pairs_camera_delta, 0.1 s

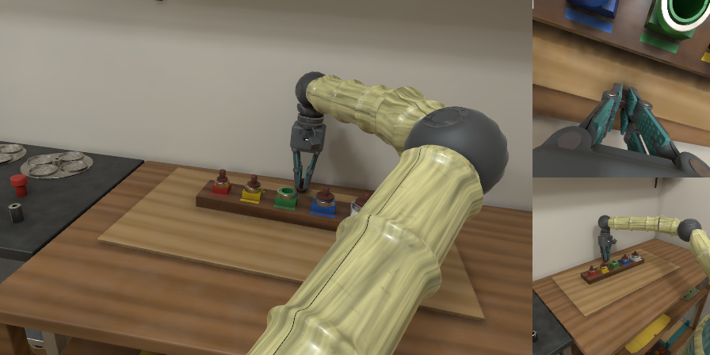R 96 4 996, -7 91 41, -97 -15 17, 10. Base. Camera 461, 7 -90 -42

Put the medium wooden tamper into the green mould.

position x=+0 y=-4 z=-3 rotation rx=+0.1 ry=+0.0 rz=+0.0 grip=-2 | base forward=+0 left=+0 turn_left=+0.0
